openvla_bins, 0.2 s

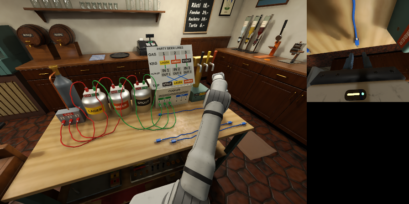R 571 -33 905, 49 62 62, -22 -59 77, 27. Base. Camera 1397, 0 -80 -60

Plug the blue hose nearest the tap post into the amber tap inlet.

129 134 132 127 128 129 62 128 128 128
